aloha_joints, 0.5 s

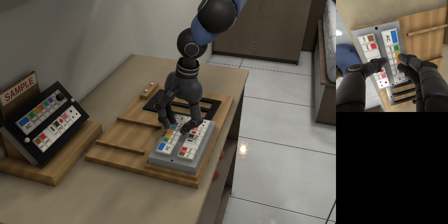R joints 137 7 -126 107 -54 28 -149, 718 51 121, 15 -6 -99, 89 -43 16, 27, tips 0 -25 176, 15 24 178, -15 25 177. Torso joints 466. Base. Camera 587 877 697, 16 -83 -54, -98 -18 -1
[2.383, 0.130, -2.204, 1.874, -0.944, 0.482, -2.594, 0.18, 0.000, -0.025, 0.176, 0.015, 0.024, 0.178, -0.015, 0.025, 0.177, 0.466, 0.000, 0.000, 0.000]

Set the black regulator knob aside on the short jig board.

[2.371, 0.288, -2.241, 1.910, -1.083, 0.474, -2.014, 0.13, 0.000, -0.022, 0.176, 0.015, 0.021, 0.178, -0.015, 0.022, 0.178, 0.466, 0.000, 0.000, 0.000]
